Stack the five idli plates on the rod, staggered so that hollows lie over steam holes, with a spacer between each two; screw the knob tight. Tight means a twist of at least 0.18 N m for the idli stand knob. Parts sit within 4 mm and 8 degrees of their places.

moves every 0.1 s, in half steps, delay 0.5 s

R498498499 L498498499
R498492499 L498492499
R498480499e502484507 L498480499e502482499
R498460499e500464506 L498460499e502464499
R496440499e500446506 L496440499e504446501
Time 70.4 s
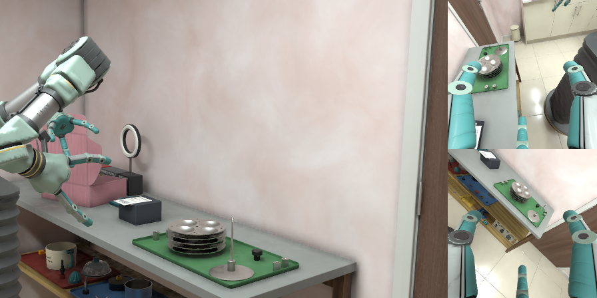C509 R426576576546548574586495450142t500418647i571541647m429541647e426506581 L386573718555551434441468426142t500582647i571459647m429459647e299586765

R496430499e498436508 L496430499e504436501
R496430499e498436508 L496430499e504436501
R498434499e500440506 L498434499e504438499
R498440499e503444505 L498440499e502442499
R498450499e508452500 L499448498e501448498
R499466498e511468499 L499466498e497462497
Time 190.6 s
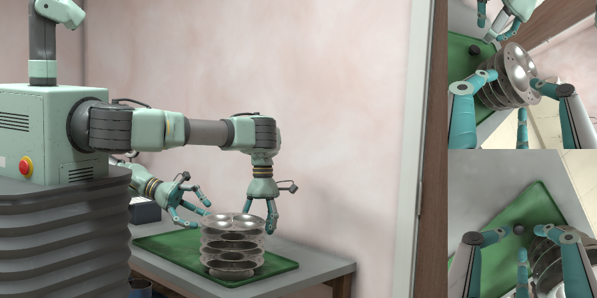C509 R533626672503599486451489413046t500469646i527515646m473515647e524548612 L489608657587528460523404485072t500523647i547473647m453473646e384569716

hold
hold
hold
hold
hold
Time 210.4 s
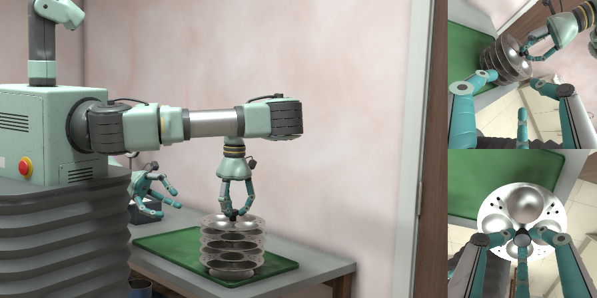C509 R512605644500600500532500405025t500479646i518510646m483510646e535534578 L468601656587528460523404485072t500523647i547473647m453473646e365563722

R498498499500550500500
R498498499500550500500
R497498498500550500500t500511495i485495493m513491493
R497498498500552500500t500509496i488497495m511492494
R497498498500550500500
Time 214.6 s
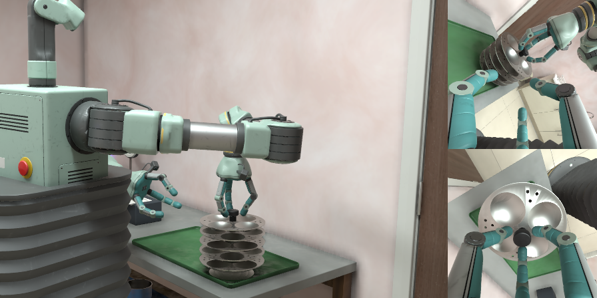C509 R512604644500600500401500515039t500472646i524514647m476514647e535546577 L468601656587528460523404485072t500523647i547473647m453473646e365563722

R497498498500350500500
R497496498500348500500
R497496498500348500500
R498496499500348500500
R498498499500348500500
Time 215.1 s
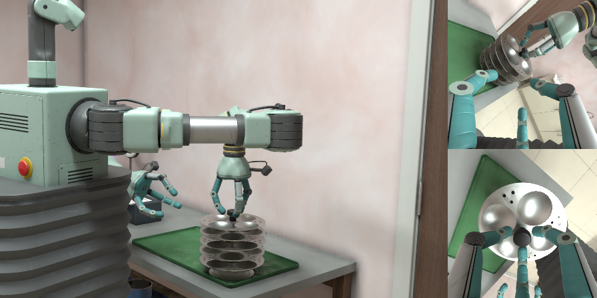C509 R512604644500600500437500422039t500472646i524514647m476514647e535540578 L468601656587528460523404485072t500523647i547473647m453473646e365563722

R498498499500348500500
R498496499501348498500
R498496499501350498500
R498496499501348498500
R497498498498348499500
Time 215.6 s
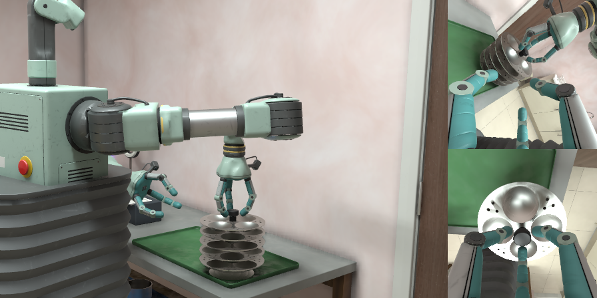C509 R512604644500600500535500406039t500472646i524514647m476514647e535534578 L468601656587528460523404485072t500523647i547473647m453473646e365563722

R497498498498348499500
R498498499498348499500
R498498499500350500500
R497498501500348500500
R497496501500374500500
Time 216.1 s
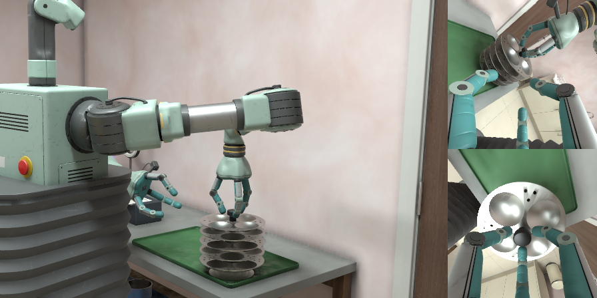C509 R512604644500600500598500482039t500472646i524514647m476514647e534529579 L468601656587528460523404485072t500523647i547473647m453473646e365563722

R497496498500418500500
R498496499
R498498499500488500500
R498498499
hold
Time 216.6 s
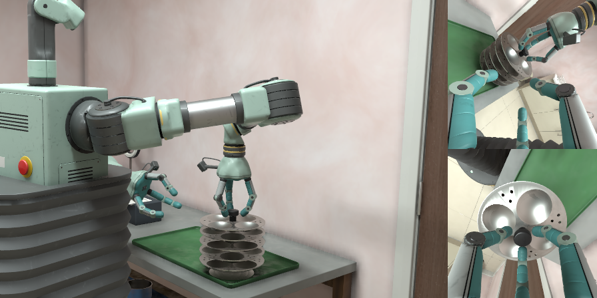C509 R512604644500600500565500576039t500472646i524514647m476514647e533525580 L468601656587528460523404485072t500523647i547473647m453473646e365563722

Rt500504500i496498500m504497500
Rm505497500
R497496498500506500500t500504500i496497500
R497496498500514500500t500504500i496497500m505497500
R497498498500532500500t500504500i496497500m505497500
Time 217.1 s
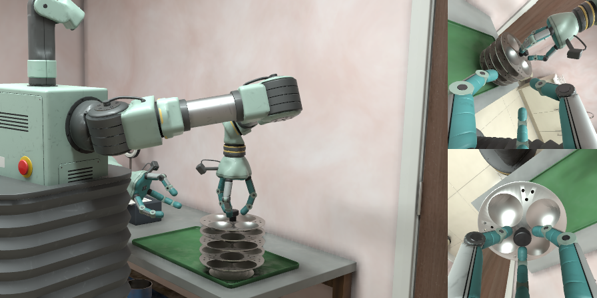C509 R512604644500600500534500594039t500472646i524514647m476514647e533524580 L468601656587528460523404485072t500523647i547473647m453473646e365563722

R498498499500568500500t500504501i495498500m501499500
R498500499500606500500t500501500i497499499m503498499
R498500499500634500500t500505497i491496496m509494495e501516506
R498502499500648500500t500510495i485493492m515490492
R497502498500652500500t500511495i484493492m516490492
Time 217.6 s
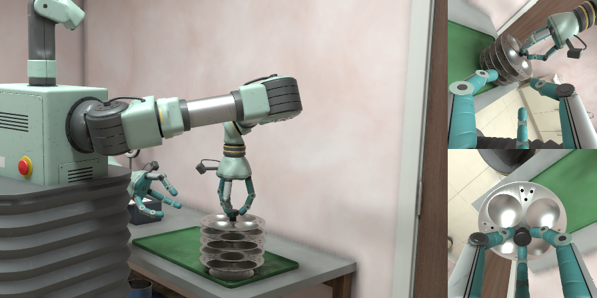C509 R512604644500600500538500593029t500478646i520511647m481511647e533524580 L468601656587528460523404485072t500523647i547473647m453473646e365563722

R497500498500652500500t500509496i487494493m513491493
R497500498500652500500t500510496i485493493m514490493
R497500498500652500500t500511495i484492492m516489491
R497500498502652501500t500512495i483492491m517489491
R497500498502654501500
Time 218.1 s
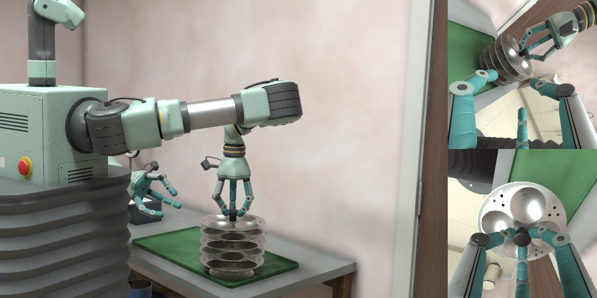C509 R512604644500600500591500541025t500479646i518509647m482511647e534526580 L468601656587528460523404485072t500523647i547473647m453473646e365563722

R497500498500654500500m516489491
R498500499500654500500
R498500499500652500500
R498500499500648500500
R498500499500622500500
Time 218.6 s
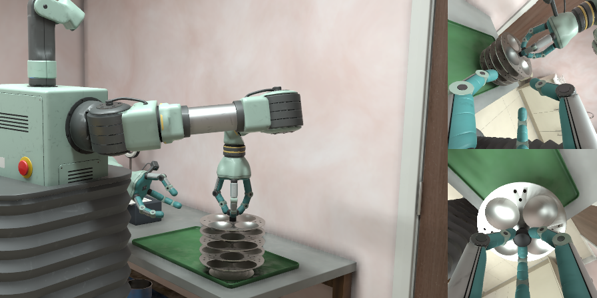C509 R512604644500600500582500442025t500480646i518509646m483511647e534531579 L468601656587528460523404485072t500523647i547473647m453473646e365563722

R498500499500592500500
R498500499500566500500
R498500499500554500500
R497500498500552500500
R498500499500550500500
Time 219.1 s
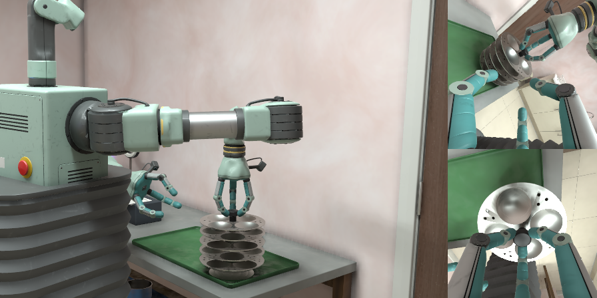C509 R512605644500600500492500400025t500479646i518509646m483510646e535536578 L468601656587528460523404485072t500523647i547473647m453473646e365563722

R498500499500550500500
R498500499500550500500
R498500499500550500500e501506503
R498500499500550500500
R498500499500550500500
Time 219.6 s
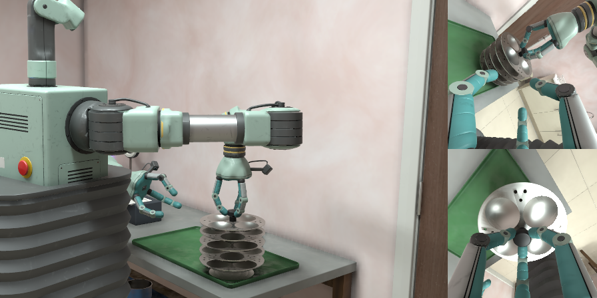C509 R512605644500600500448500415025t500479646i518509646m483510646e535539578 L468601656587528460523404485072t500523647i547473647m453473646e365563722

R498500499500556500500
R498500499500582500500i483493492m515488492
R498500499500612500500
R498500499500636500500
R498500499500648500500
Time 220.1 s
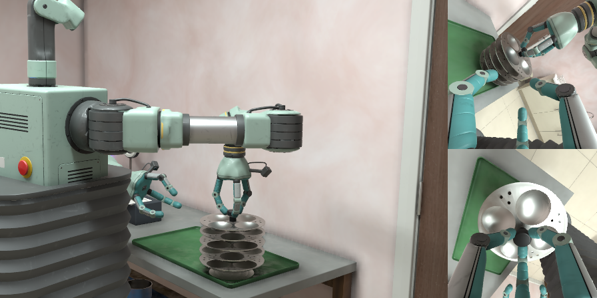C509 R512605644500600500422500437025t500479646i518509646m483510646e535541578 L468601656587528460523404485072t500523647i547473647m453473646e365563722

R498500499500652500500
R498500499500652500500
R498500499500652500500
R498500499500652500500
R498500499500652500500
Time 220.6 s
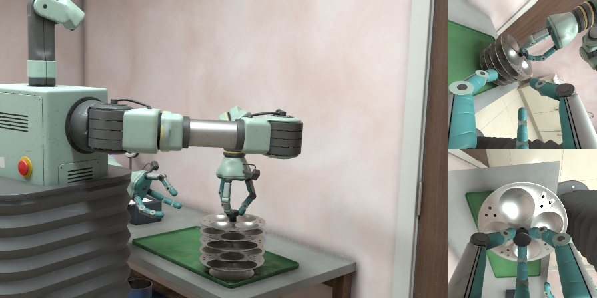C509 R512605644500600500400500499025t500479646i518510646m482510647e535544578 L468601656587528460523404485072t500523647i547473647m453473646e365563722

R498500499500646500500
R498500499500606500500
R498500499500562500500
hold
hold
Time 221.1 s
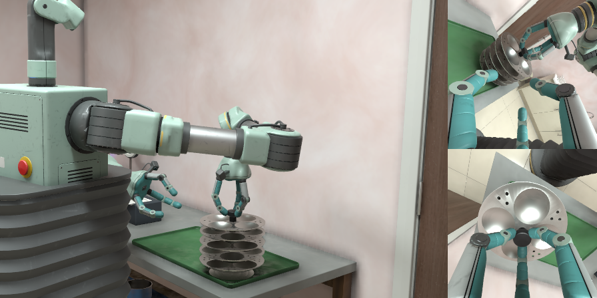C509 R512605644500600500448500586025t500479646i518510646m482510647e535551578 L468601656587528460523404485072t500523647i547473647m453473646e365563722

Rm516489491
hold
R499500497500498500500t500506497i492496496m509494496
R498498496500496500500t500500501i499500500m500500501
R498498496500486500500t500498500i501501500m499501500
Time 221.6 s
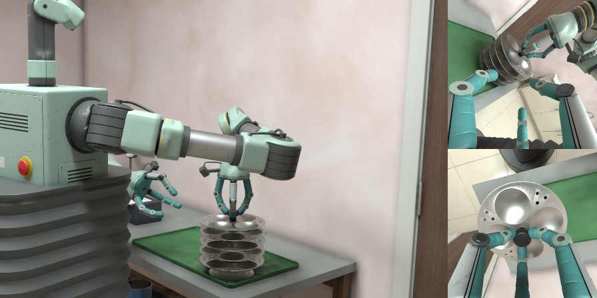C509 R512605644500600500503500600025t500479646i518510646m482510647e534556578 L468601656587528460523404485072t500523647i547473647m453473646e365563722

R497498498500472500500t500497500i502501500m498501500
R498498499500442500500t500496499i503502499m497501499
R498496499500406500500t500495500i505502500m495503500
R498494499500376500500i504502500m495503499
R497494498500358500500m497502500
R497494501500352500500
R497496501500348500500
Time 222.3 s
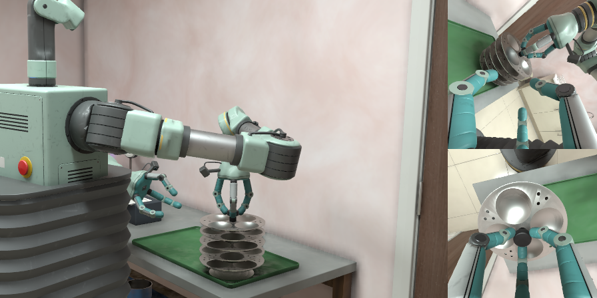C509 R511605644500600500499500600029t500477646i519511647m480511647e534555578 L468601656587528460523404485072t500523647i547473647m453473646e365563722

R498496499501348498500
R498498499501348498500
R497498498501348498500
R497498498498350499500e502462508
R498496499498350499500
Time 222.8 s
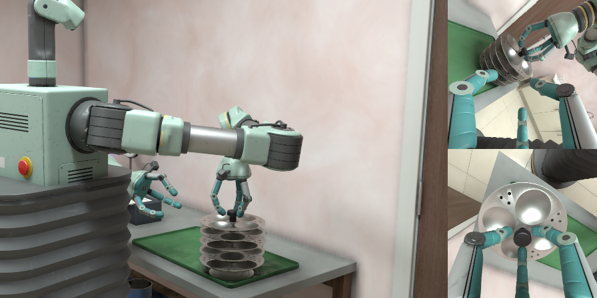C509 R512604644500600500428500570039t500473646i524513646m475514647e535550578 L468601656587528460523404485072t500523647i547473647m453473646e365563722

R498496499498350499500
R498496499500348500500
R498496499500348500500
R497498498500348500500
R497498498500348500500
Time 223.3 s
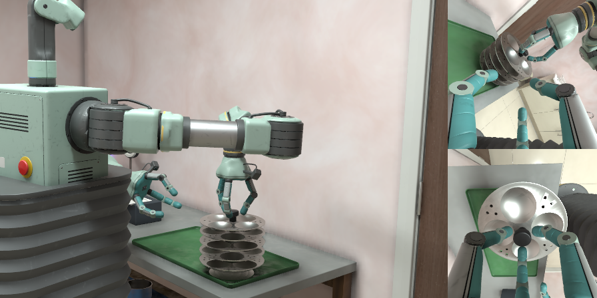C509 R512604644500600500404500473040t500473646i524513646m475514647e535543578 L468601656587528460523404485072t500523647i547473647m453473646e365563722

R498498499500348500500
R497496501500348500500
R497496501501348498500
R497496498501348498500
R497498498501348498500
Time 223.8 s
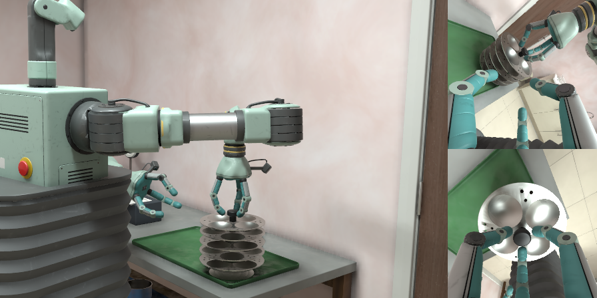C509 R512604644500600500474500404040t500473646i524513646m475514647e535537578 L468601656587528460523404485072t500523647i547473647m453473646e365563722

R497498498500350500500
R498498499498350499500
R498498499498350499500
R498496499498348499500
R498496499500348500500
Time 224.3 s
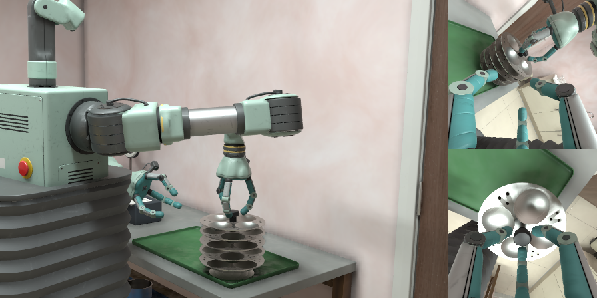C509 R512604644500600500570500429040t500473646i524513646m475514647e535532579 L468601656587528460523404485072t500523647i547473647m453473646e365563722

R498496499500348500500e494474513
R498498499500348500500
R498496499500374500500
R498498499500418500500
R498498499500460500500
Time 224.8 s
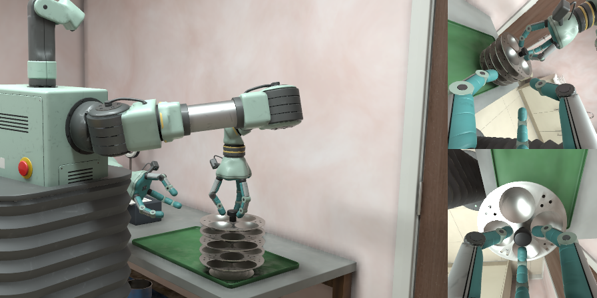C509 R512604644500600500597500523040t500473646i524513646m475514647e534528579 L468601656587528460523404485072t500523647i547473647m453473646e365563722

hold
hold
hold
R497496498500504500500t500503501i497499501m504498500
R497496498500506500500t500504501i496498501m505497500
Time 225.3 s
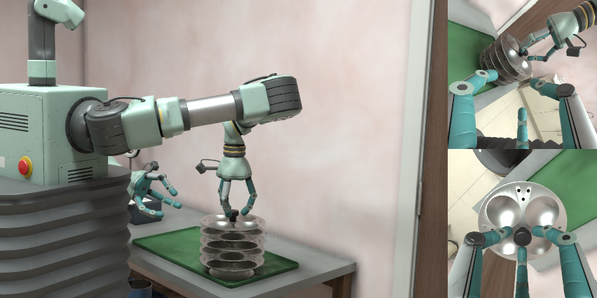C509 R512604644500600500539500592040t500473646i524513646m475514647e533523580 L468601656587528460523404485072t500523647i547473647m453473646e365563722

R496496499500516500500t500505500i496498500
R498498499500530500500t500506500i495497500m505497500
R498498499500568500500t500506500i495497500m505497500
R498500499500606500500t500505500i495497500m505497500
R498500499500634500500t500503498i495498498m504497498
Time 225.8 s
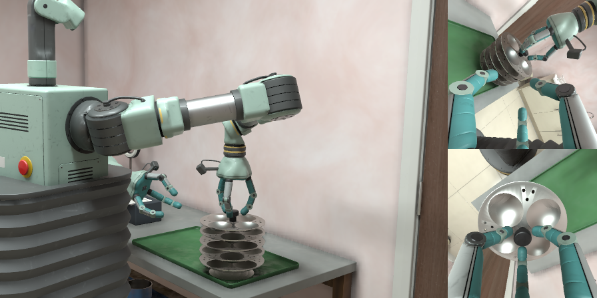C509 R512604644500600500534500594037t500474647i523513647m477513647e533523580 L468601656587528460523404485072t500523647i547473647m453473646e365563722

R498502499500648500500t500508496i489495494m510494494
R498502499500652500500t500513493i483491490m516490490
R498500499500652500500i482491490m516490491
R498500499500652500500t500513494
R498500499500652500500i483492491
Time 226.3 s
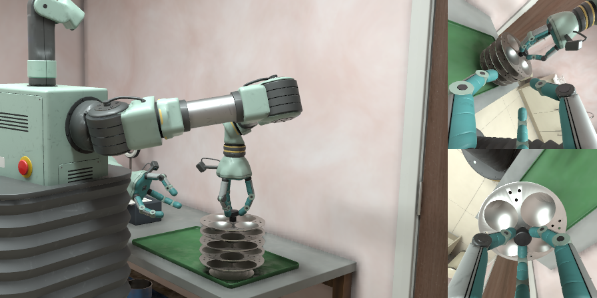C509 R512604644500600500567500574027t500479648i519510648m481511648e533524580 L468601656587528460523404485072t500523647i547473647m453473646e365563722

R498500499500654500500
R498500499500654500500
R498500499500654500500
R498500499500652500500e502522501
R498500499500652500500
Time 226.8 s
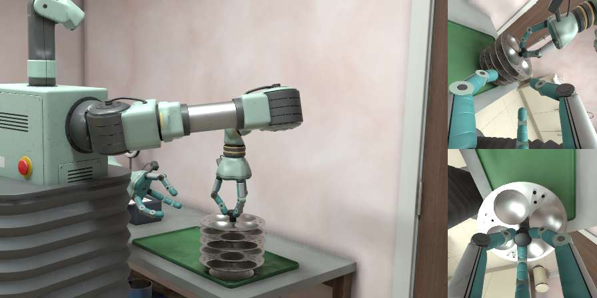C509 R512605644500600500598500480025t500480646i518510646m482510646e534529579 L468601656587528460523404485072t500523647i547473647m453473646e365563722

R497500498500648500500
R497500498500622500500
R498500496500592500500
R497500498500566500500
R497500498500554500500
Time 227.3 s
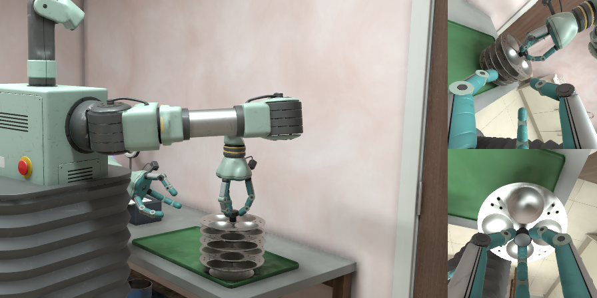C509 R512605644500600500532500405025t500480646i518510646m482510646e535534578 L468601656587528460523404485072t500523647i547473647m453473646e365563722

R497500498500552500500
R497500498500550500500
R497500498500550500500
R497500498500550500500
R497500498500550500500
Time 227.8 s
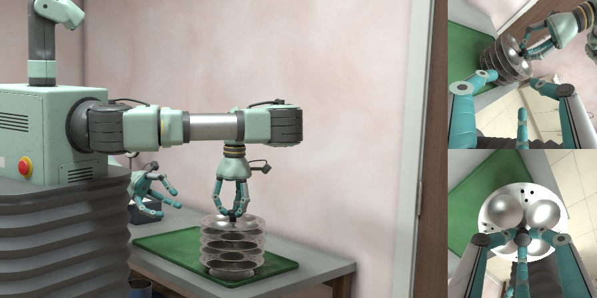C509 R512605644500600500460500408025t500480646i518510646m482510646e535538578 L468601656587528460523404485072t500523647i547473647m453473646e365563722

R497500498500550500500
R497500498500550500500
R497500498500554500500
R497500498500580500500
R497500498499610502500
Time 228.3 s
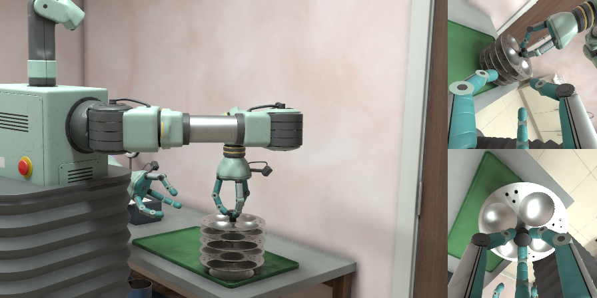C509 R512605644500600500431500427025t500480646i518510646m482510646e535540578 L468601656587528460523404485072t500523647i547473647m453473646e365563722

R497500498499636502500
R497500498499648502500
R497500498500652500500
R497500498500652500500
R497500498500652500500e497530505
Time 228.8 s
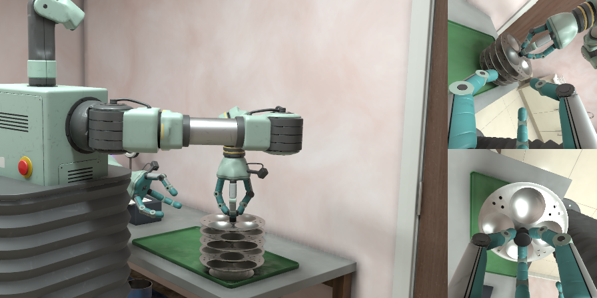C509 R512605644500600500408500462025t500480646i518510646m482510646e535542578 L468601656587528460523404485072t500523647i547473647m453473646e365563722

R497500498502652501500m515490492
R497500498502654501500
R497500498500646500500
R496500499500606500500
R497500501500560500500
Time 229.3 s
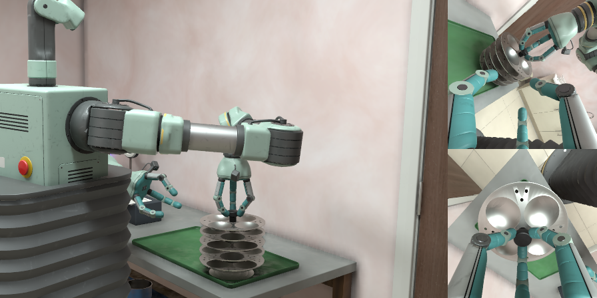C509 R512605644500600500418500557025t500480646i518510646m482510646e535548578 L468601656587528460523404485072t500523647i547473647m453473646e365563722

hold
hold
hold
hold
R498498499500498500500t500506497i491496496m508495496
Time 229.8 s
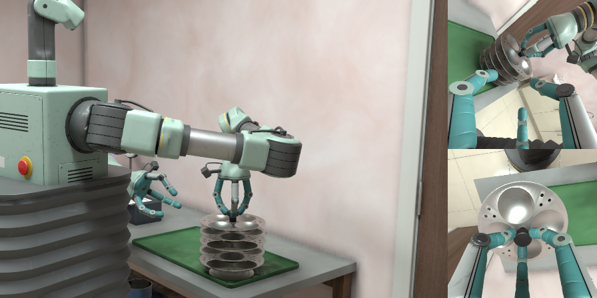C509 R512605644500600500498500600025t500480646i518510646m482510646e534554578 L468601656587528460523404485072t500523647i547473647m453473646e365563722

R498498499500494500500t500501500i499500500m501500500
R498496499500480500500t500499500i501501500m499501500
R498496499500460500500t500497500i502501500m498501500
R497496501500424500500t500496500i503501500m497502500
R496496499500390500500t500494500i505502500m495503500
R496494499500364500500
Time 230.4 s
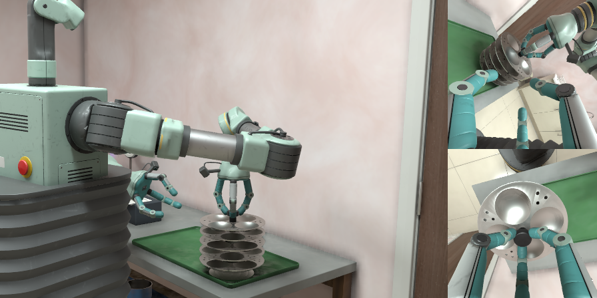C509 R512605644500600500503500600025t500480646i518510646m482510646e534555578 L468601656587528460523404485072t500523647i547473647m453473646e365563722

R497494498500352500500
R498496499501350498500i501501500m499501500
R498498499501348498500
R498498499501348498500
R497496498498348499500
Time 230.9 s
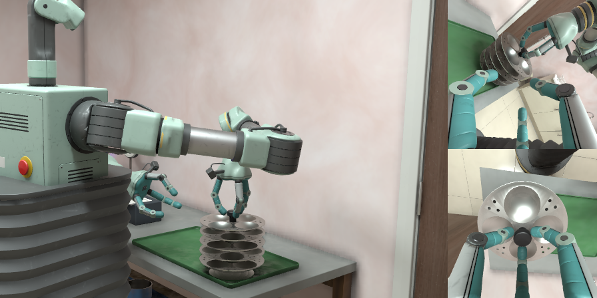C509 R512605644500600500462500592036t500474647i523513647m477513647e534553578 L468601656587528460523404485072t500523647i547473647m453473646e365563722

R497496498498348499500
R498496499498350499500
R498498499500350500500
R498498499500350500500
R498498499500348500500
